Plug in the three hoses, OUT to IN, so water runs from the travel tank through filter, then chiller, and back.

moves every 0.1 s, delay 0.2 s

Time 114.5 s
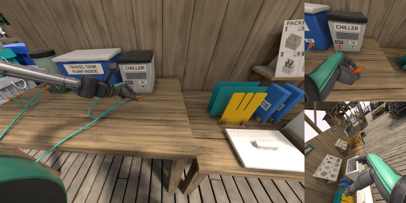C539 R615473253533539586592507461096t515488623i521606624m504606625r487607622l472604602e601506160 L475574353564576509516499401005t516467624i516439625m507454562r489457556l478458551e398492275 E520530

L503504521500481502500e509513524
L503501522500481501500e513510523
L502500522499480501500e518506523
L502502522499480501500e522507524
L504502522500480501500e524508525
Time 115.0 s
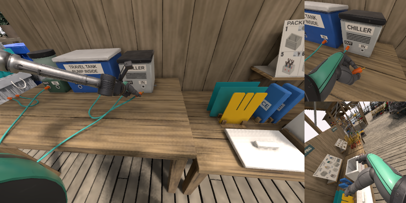C539 R615473253533539586592507461096t515488623i521606624m504606625r487607622l472604602e601506160 L477576365555577531551498414005t516467624i516439625m507454562r489457556l478458551e402498286 E520530

L504507522500480501500e526511526
L504510522500480501500e529511525
L503512522499480501500e530515525
L504513522499481501500t504483494e531518524
L504514522500481501500e530520522
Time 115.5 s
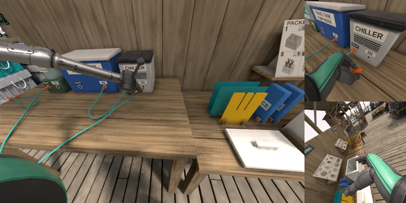C539 R615473253533539586592507461096t515488623i521606624m504606625r487607622l472604602e601506160 L478579377540579547578498437005t515467624i516439625m507454562r489457556l478458551e415502298 E520530

L504514521500482501500e529523520
L503512520500484501500e527523517
L503510517500488501500e522518512
L502507515500492501500e516514509
L501503511500496500500e510510505
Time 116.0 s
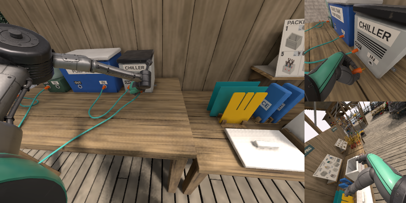C539 R615473252533539586592507461096t515488623i521606624m504606625r487607622l472604602e601506160 L479586388522580556594498465005t515467624i515439625m507454562r489457556l478458551e429513309 E520530

L500502507e504508503
L500500504e500506502
L501500503t506480493i504519493e499508502
Lt506476491i504523490
Lt506473489i504526488
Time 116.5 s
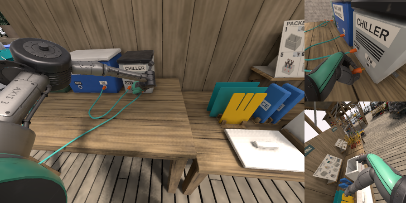C539 R615473253534539586592507461096t515488623i521606624m504606625r487607622l472604602e601506160 L480589394518580557596499472005t515467624i515439625m507454562r489457556l478458551e434518312 E520530

Lt506475490
L500499500t507473489i505526488
L500499500500499500500t507470486i504530485
Lt508467484i505533483
Lt508465482i507534481
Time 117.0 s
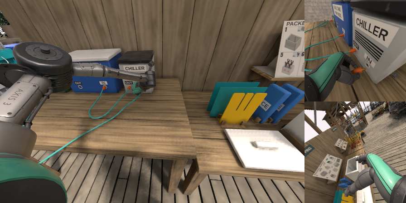C539 R615474253533539586592507461096t515488623i521606624m504606625r487607622l472604602e601506161 L480589394518580557596499472004t515466624i517439625m507454562r489457556l478458551e433520312 E520530

hold
L500500501500498500500i507534482
L499500503500495500500e505508503
L499501504499492500500e504517504
L499501503499493500500e502516503
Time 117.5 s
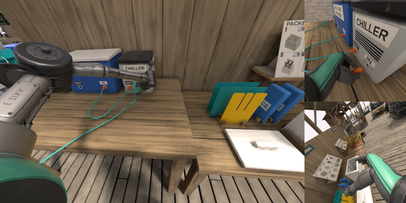C539 R615474253533539586592507461096t515488623i521606624m504606625r487607622l472604602e601506161 L480589394517580558596499474004t517466624i516439625m507454562r489457556l478458551e434520312 E520530

L499501501
Lt505470486i506531484
Lt506466483i507534481
L500499500
hold
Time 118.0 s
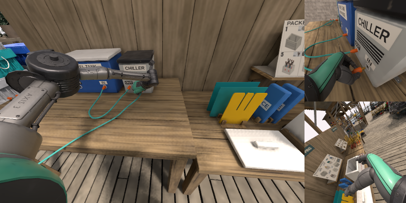C539 R615473253533539586592507461096t515488623i521606624m504606625r487607622l472604602e601506160 L479590395512581558598499482004t517465624i516439625m507454562r489457556l478458551e435525313 E520530

hold
hold
L500498496
L499496491
L497494484500501500500
L494492478500502500500
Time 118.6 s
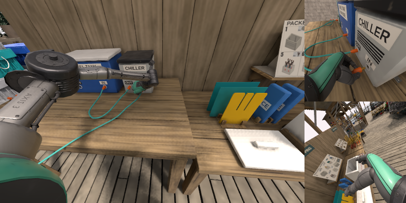C539 R615473253533539586592507461096t515488623i521606624m504606625r487607622l472604602e601506160 L479589394512580558598499482004t517466624i516439625m507454562r489457556l478458551e435525313 E520530

L487488473500504500500
L479484469501507500500
L472480468501512499500
L467479467501514499500
L464478467502516499500
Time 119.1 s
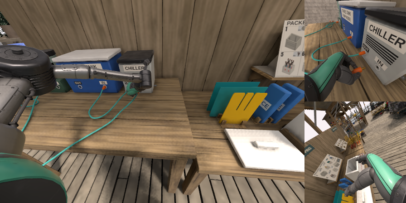C539 R615473253533539586592507461096t515488623i521606624m504606625r487607622l472604602e601506160 L473583382517580558596499474004t517466624i516439625m507454562r489457556l478458551e422520309 E520530

L464479467502516499500
L467480469502515499500
L471482472501513499500
L478486479501510500500
L486491486501507500500
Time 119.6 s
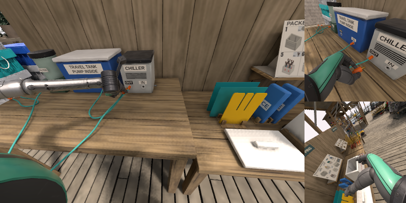C539 R615473253533539586592507461096t515488623i521606624m504606625r487607622l472604602e601506161 L456572366533577555586499449004t519466624i516439625m507454562r489457556l478458551e391524288 E520530

L493496494
Lt502469485i507531484
Lt500476490i504524489r500499499
L500500500t499484495i503517494m500500499l500499499
Lt499486495i502516494
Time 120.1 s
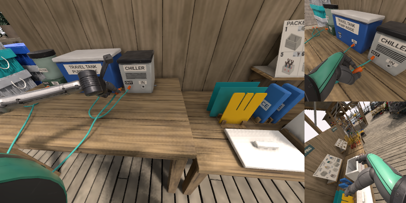C539 R615473253533539586592507461096t515488623i521606624m504606625r487607622l472604602e601506160 L450569361538576552581500442004t520466624i516439625m507454562r489457556l478458551e381535275 E520530

Lm499500500
Lt502484495i501516494m500500501r500501500l500501501
L498500500
L495500501500499500500
L493499501500498500500
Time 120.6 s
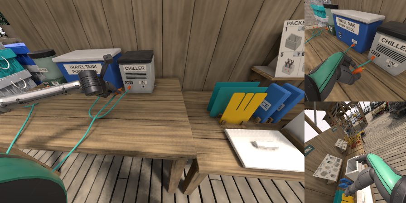C539 R615473253533539586592507461096t515488623i521606624m504606625r487607622l472604602e601506160 L450569361537577552581500442005t517468624i516439625m506455562r490457555l478458550e381535275 E520530

L491499501500498500500
L490500501501497500500
L489501501501497500500
L490502501500497500500e498509495
L492503501500497500500e499508496
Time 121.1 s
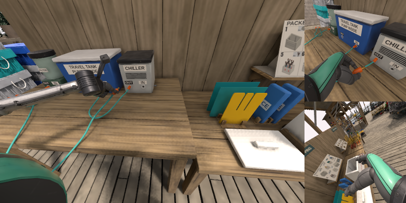C539 R615473253533539586592507461096t515488623i521606624m504606625r487607622l472604602e601506160 L446569362535576554584500445005t518467624i516439625m507455562r490457555l477458551e380537273 E520530

L494504501e500507497
Re500498500 L497502501500498499500e501516499
L500504501e502520501
L506504501500500498500e503522503
L511506502499501498500e506522507
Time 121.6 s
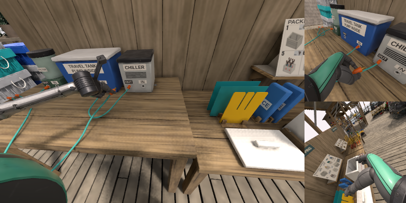C539 R615473252533539586592507461096t515488623i521606624m504606625r487607622l472604602e601506160 L442570362533576556586500448005t518467624i516439625m507455562r490457555l477458551e379540271 E520530

L514505502499502498500e506517508
L516502502500503499500e507513509
L518502501500504499500e508512510
L520499502501504499500e508510511
L520499501501504500500e508507511
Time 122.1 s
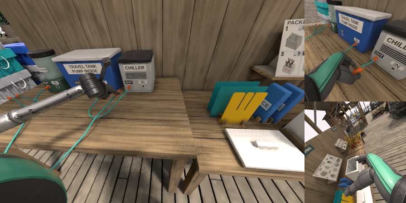C539 R615473253533539586592507461096t515488623i521606624m504606625r487607622l472604602e601506160 L448572363537575554584498446005t518467624i516439625m507455562r490457555l477458551e382550274 E520530

L520498501501504500500e508505511
L519497501501504500500e508504511
L517498501501504501500e507503510
L514497500501504501500e506502508
L511496500e504500506
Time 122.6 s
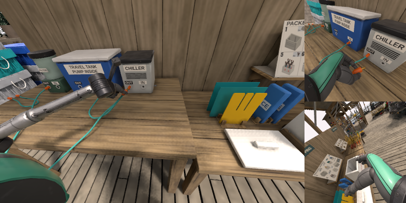C539 R615473253533539586592507461096t515488623i521606624m504606625r487607622l472604602e601506160 L458572363541574553581498441005t517467624i516439625m507455562r490457555l477458551e387554280 E520530

L507498500501502500500e503500504
L504498500e501499502
Lt501483494l501500500
hold
hold
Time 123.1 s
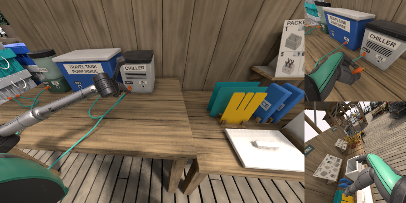C539 R615473253533539586592507461096t515488623i521606624m504606625r487607622l472604602e601506160 L462571363542574553578500438005t517467624i516439625m507455562r490457555l477458551e388554283 E520530

hold
L504503505499497500500
L508507510498494501500
L517513519498490501500t502482493i503517493
L523518527497486501500t502484494i502516494
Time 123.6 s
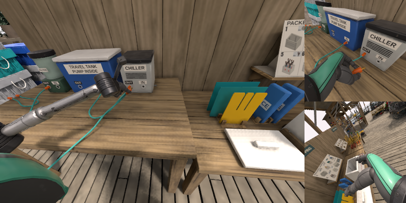C539 R615473253533539586592507461096t515488623i521606624m504606625r487607622l472604602e601506161 L463572365541574553580499440005t516467624i516439625m507455562r490457555l478458551e390555284 E520530

L528522532497483501500t503482494i503517494
L529523533497481502500t503478492i503521492
L526523534497481502500t504474490i505524489e560510527
L521522534497482502500t505471488i506528487e555502522
L513519532498486502500t506468485i507531484
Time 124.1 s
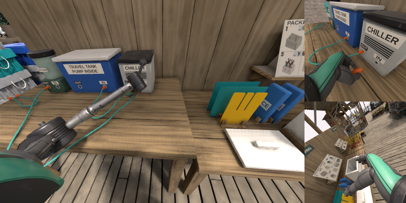C539 R615473253534539586592507461096t515488623i521606624m504606625r487607622l472604602e601506160 L474582379524578557593498463005t515467624i515439625m507455562r490457555l478458551e414570298 E520530

L508516528499490501500t506465483i507534482
L503510521499494500500
L501505514i507534481
L500502508t506469485i506532484
L500501504t506467484i506533482
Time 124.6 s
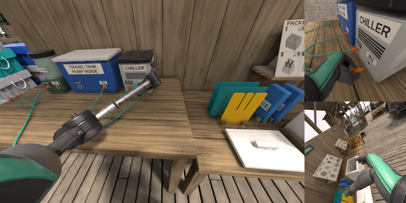C539 R615473253533539586592507461096t515488623i521606624m504606625r487607622l472604602e601506160 L478591393512581557598499481004t515466624i516439625m507455562r490457555l478458551e435570306 E520530

L500500502t507466483i507534481
hold
hold
hold
L498499502500496500500
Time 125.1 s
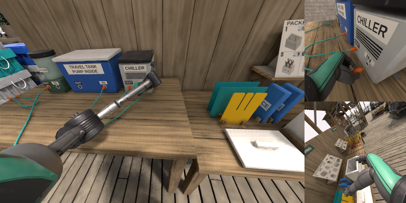C539 R615473253533539586592507461096t515488623i521606624m504606625r487607622l472604602e601506160 L479591395512581557598499481004t516466624i516439625m507455562r490457555l478458551e437570306 E520530

L496499505500493500500
L495499506500492500500
L496499506500493500500
L497498504501495500500
hold
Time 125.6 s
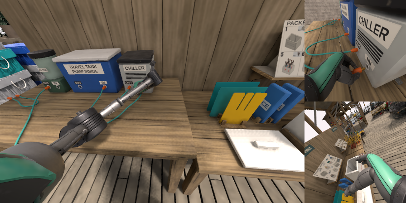C539 R615473253533539586592507461096t515488623i521606624m504606625r487607622l472604602e601506160 L477591397507581558599499489004t516466624i516439625m507455562r490457555l478458551e440569307 E520530

L500500500500499500500
L500500500
hold
hold
L501499500
L502499501500499500500
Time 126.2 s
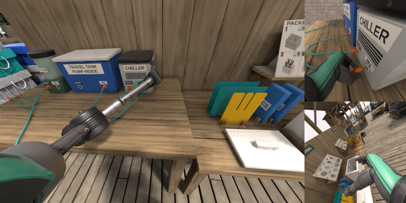C539 R615473253533539586592507461096t515488623i521606624m504606625r487607622l472604602e601506160 L476591397505581559600499493004t516466624i516439625m507455562r490457555l478458551e442568308 E520530

L503499503
L502499505
L502499506
L501499505
L500499503
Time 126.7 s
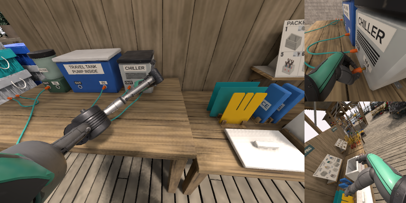C539 R615473253533539586592507461096t515488623i521606624m504606625r487607622l472604602e601506160 L477590399505581559600499493004t516466624i516439625m507455562r490457555l478458551e443567308 E520530

hold
hold
hold
L501498503
L502497506
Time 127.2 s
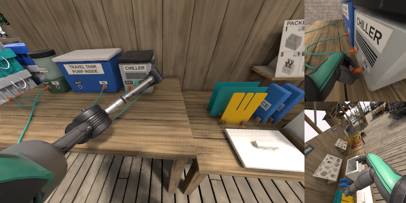C539 R615473253533539586592507461096t515488623i521606624m504606625r487607622l472604602e601506160 L477590400505581559600499493004t516466624i516439625m507455562r490457555l478458551e445567309 E520530

L504496508
L505497509
hold
Lt509467484i507534482
hold
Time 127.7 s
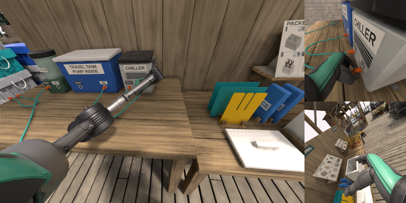C539 R615473253533539586592507461096t515488623i521606624m504606625r487607622l472604602e602506161 L478590402504581558600499494003t514465623i515438625m507454562r490457555l478458551e447565310 E520530

hold
L502499502t504483494i503519493
L500499500500500500500t499500500i500501500
L500500499t500501500i500499500
L500500498501500500500t500501500i500499500
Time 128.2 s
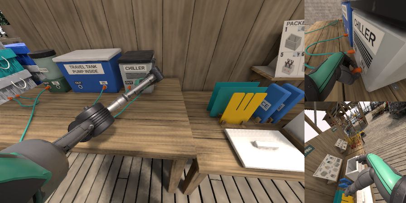C539 R615473253533539586592507461096t515488623i521606624m504606625r487607622l472604602e602506161 L478590402504581558600499494004t515465623i515438625m507454562r490457555l478458551e447565310 E520530

L499501495505500500500t500502500i500500499
L498502491510501499500e481511495
L498504489514502499500
L497504488516502499500
L498503490514501499500
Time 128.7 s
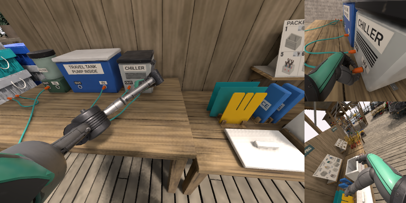C539 R615473253533539586592507461096t515488623i521606624m504606625r487607622l472604602e601506160 L477590400505575565600499493008t514468624i515435625m507454562r490457555l478458551e443567308 E520530

L498502492511501499500t500501500m500500501r500500501l500500501
L499502495t500503500m500501505r500502504l500501504
L499501498502500500500i500501501m500501506r500503505l501503504
Lt501502501i500500501m499501507r500502507l501501504
Lm499500503
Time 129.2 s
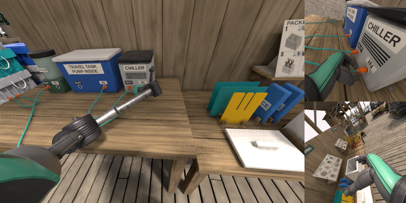C539 R615473253533539586592507461096t515488623i521606624m504606625r487607622l472604602e601506160 L476590396507562578600500491009t514470624i515435625m507455565r490458558l478459553e434573304 E520530

Lm500500502r500500505l500500502
L500499500t500496500i500505500m500500505r500500504l501501504
L501498501t500494500i500506500
L501497502i501506500r500500501
Lt500495500i501506500m500500501l500500501
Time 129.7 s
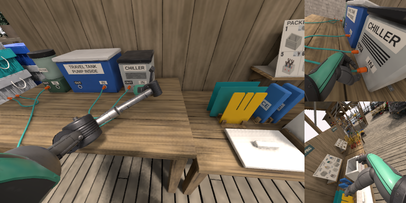C539 R615473253533539586592507461096t515488623i521606624m504606625r487607622l472604602e601506160 L476590396507562578600500491007t515469625i515437626m506456572r490460566l479461558e435573304 E520530

Lt500495500i500501500
Lt500495500i500501499
Lt500495499i501509498r500500499
Lt502483493i504522492m500500497r500500497l500500498
L500500501t504471486i507534485l501500497
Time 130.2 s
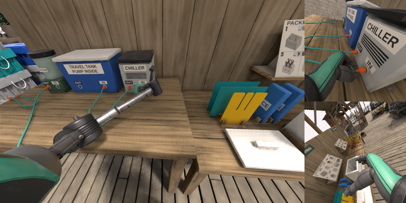C539 R615473253533539586592507461096t515488623i521606624m504606625r487607622l472604602e601506160 L477590397507562578600500491001t515463625i515439626m506456575r490460567l479461559e435573304 E520530

L502499502t505466482i508538480m500500497r500500497
L503499503i507537480m500500497r500500497l501499497
L504499506m500500497r500500497
L505499508m500500497r500500497l500499498
L506498511m500500497r500500497l500500498
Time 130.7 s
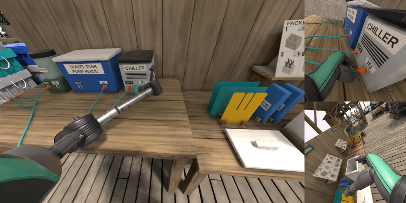C539 R615473253533539586592507461096t515488623i521606624m504606625r487607622l472604602e601506161 L477590397506562578600500492000t515462624i516442626m506456570r490460562l479460556e436573305 E520530

L506499513
L507499513t506466483m500500497r500499497l500499498
L507500511
Lt506467483i508538479m500500497l500499498
hold
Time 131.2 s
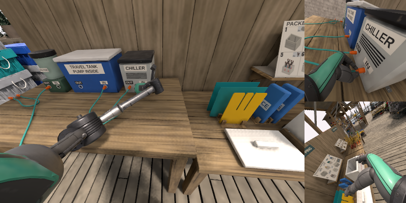C538 R615473252534539586592507461096t515488623i521606624m504606625r487607622l472604602e602506161 L478589400505563578600500493000t513461624i516441626m506456566r490460558l478460553e439572306 E520530

Lm500499498r500499499l500499499
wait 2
L505500508m500500499r499498499
L503500504501501500500
L502500501500501500500
L500499497500500500500
L500499497
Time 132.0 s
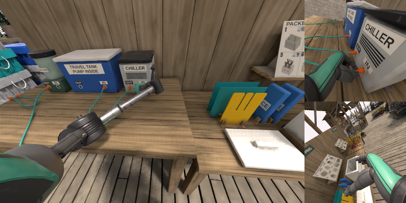C538 R615473252534539586592507461096t515488623i521606624m504606625r487607622l472604602e602506161 L478589399505563578600500493000t513461624i516441626m507455563r490458556l478458551e439572306 E520530

hold
hold
hold
Lt505474488i506530485m500500502r500501501l501501501
L501499497t503492496i502511495m500500504r500502504l501502504
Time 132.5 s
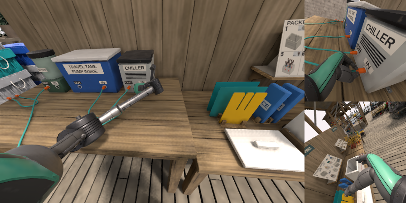C539 R615473253533539586592507461096t515488623i521606624m504606625r487607622l472604602e601506160 L477589398504562578600500494000t513461624i516442626m507455563r490457556l478458551e437573305 E520530

Lt502509500i500494499m500503508r500502508l500501505
Lt501512500i499490499m500501506r500501505l501502507
Lt500513500i499488499l500501505
Lt500507500i499492500m500500502r500500502l501501503
L500500501499500500500t500502500i500498500m500500502
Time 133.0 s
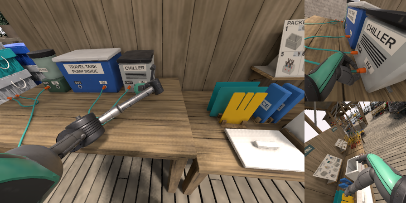C539 R615473253533539586592507461096t515488623i521606624m504606625r487607622l472604602e601506160 L477589397505562578600500494009t515470624i516436625m507457570r490459563l479461557e437573305 E520530

Lr500500502
L500499500m500500502r500500502
Lm499500502e497497501
L500498497
L499496495
